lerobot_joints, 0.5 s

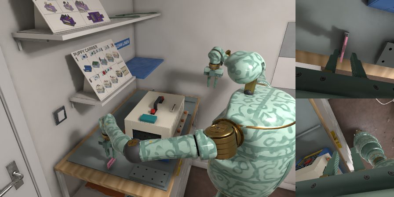R joints 117 75 -87 119 -126 140 -107, 356 -359 1205, 0 -1 -100, -98 -17 0, 30. L joints 78 39 -77 62 110 -104 -15, 577 338 964, 0 1 -100, -94 -34 0, 30. Torso joints 391. Base. Camera -134 832 1728, 59 -67 -45, -75 -66 -1
{"right_j1.pos": 117.1, "right_j2.pos": 74.9, "right_j3.pos": -87.1, "right_j4.pos": 118.6, "right_j5.pos": -126.5, "right_j6.pos": 139.6, "right_j7.pos": -107.1, "right_grip.pos": 28, "left_j1.pos": 77.6, "left_j2.pos": 39.0, "left_j3.pos": -76.9, "left_j4.pos": 61.9, "left_j5.pos": 109.5, "left_j6.pos": -104.1, "left_j7.pos": -15.3, "left_grip.pos": 28, "t1.pos": 390.7, "forward.pos": 0.0, "left.pos": 0.0, "turn_left.pos": 0.0}

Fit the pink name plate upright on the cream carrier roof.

{"right_j1.pos": 117.1, "right_j2.pos": 75.0, "right_j3.pos": -87.1, "right_j4.pos": 118.6, "right_j5.pos": -126.5, "right_j6.pos": 139.6, "right_j7.pos": -107.1, "right_grip.pos": 28, "left_j1.pos": 74.3, "left_j2.pos": 37.0, "left_j3.pos": -76.4, "left_j4.pos": 57.6, "left_j5.pos": 105.7, "left_j6.pos": -99.3, "left_j7.pos": -19.5, "left_grip.pos": 28, "t1.pos": 390.7, "forward.pos": 0.0, "left.pos": -0.1, "turn_left.pos": 0.0}
